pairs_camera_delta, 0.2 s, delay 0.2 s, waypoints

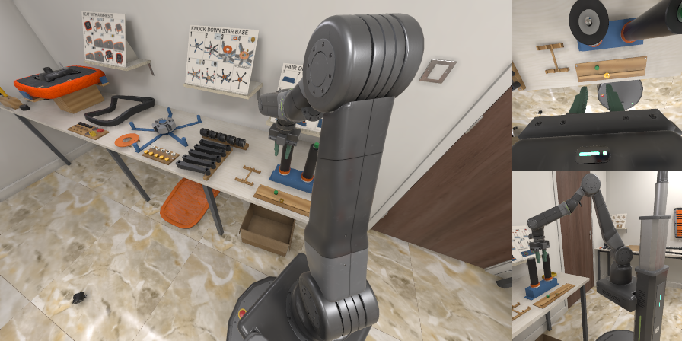R 108 -68 743, 0 70 72, 91 30 -30, 34. Base. Camera 744, 0 -70 -72

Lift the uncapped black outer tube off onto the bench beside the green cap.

position x=+9 y=-35 z=-6 rotation rx=+0.1 ry=-0.2 rz=+0.0 grip=+38 | base forward=+0 left=+0 turn_left=+0.0
